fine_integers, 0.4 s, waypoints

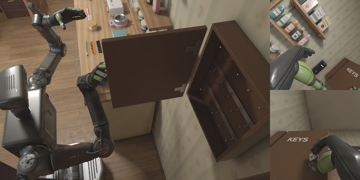R 474 -87 702, 70 -69 17, -11 13 99, 27, tips 14 26 123, 24 68 126, 6 68 125, -10 43 56, -22 42 51. L 323 325 674, 53 -84 13, -81 -54 -24, 96, tips 15 12 123, 21 -106 124, 4 -106 125, -13 -107 122, -28 -104 102. Camera 426 -544 1297, 13 55 -83, 98 -22 0
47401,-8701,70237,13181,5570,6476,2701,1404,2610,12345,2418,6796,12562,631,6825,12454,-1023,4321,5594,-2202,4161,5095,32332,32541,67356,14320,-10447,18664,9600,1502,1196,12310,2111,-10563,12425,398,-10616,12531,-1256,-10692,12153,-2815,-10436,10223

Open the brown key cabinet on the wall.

47752,-5291,70437,13267,5090,5982,1213,2001,5296,11452,2144,5240,12056,568,5617,12054,-980,4204,5590,-2129,4064,5176,32255,32550,67402,14304,-10470,18684,9600,1500,1195,12310,2112,-10563,12425,398,-10616,12531,-1257,-10692,12153,-2816,-10435,10223
